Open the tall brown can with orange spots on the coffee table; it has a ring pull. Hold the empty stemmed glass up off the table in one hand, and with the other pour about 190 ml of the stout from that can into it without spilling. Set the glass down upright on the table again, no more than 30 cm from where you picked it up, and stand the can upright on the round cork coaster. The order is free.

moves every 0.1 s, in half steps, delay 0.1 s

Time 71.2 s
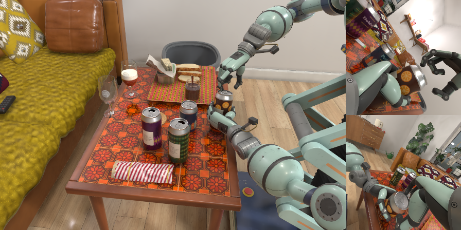C536 R553620450484597480418476447037t515510613i515583614m506543574r490540566e639571531 L550637451526500596596499474034t516478623i521424624m504435625r487427621e591615327

hold
R503498499499500502500
hold
hold
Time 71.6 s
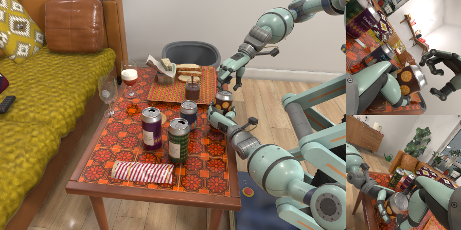C536 R552620450483596479419474448037t515510613i515583614m506543574r490540566e639571531 L550637451526500596596499474034t516478623i521424624m504435625r487427621e591615327

R502500501
R502502501
R503506499
R504506499
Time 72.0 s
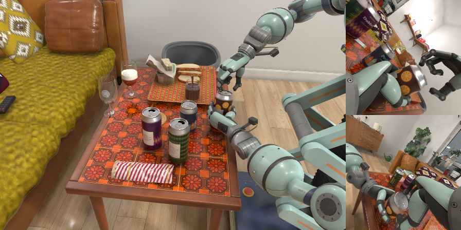C536 R552621450483596479419474448037t515510613i515583614m506543574r490540566e640571531 L550637451526500596596499474034t516478623i521424624m504435625r487427621e591615327

R504504499
R503504499
R503504499
R503504499
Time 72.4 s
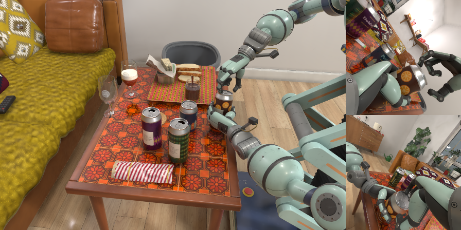C536 R552622449483596479419474448037t515510613i515583614m506543574r490540566e640572530 L550637451526500596596499474034t516478623i521424624m504435625r487427621e591615327

R503506499
R503506499
R504498499 L503498499
hold
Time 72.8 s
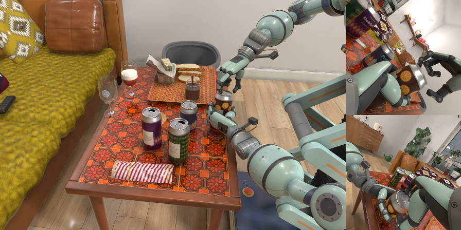C536 R552623449483596479419474448037t515510613i515583614m506543574r490540566e640573530 L550637451526500596596499474034t516478623i521424624m504435625r487427621e591615327

R502498501
L502498501
hold
Lt498486498i499505500r501502500
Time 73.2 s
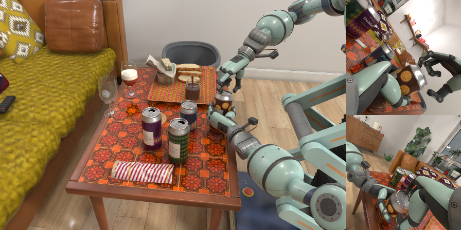C536 R552622449483596479419474448037t515510613i515583614m506543574r490540566e640573530 L550637451526500596596499474034t516478623i521424624m504435625r487427621e591615327

hold
R506502502
R508504503
R508506503
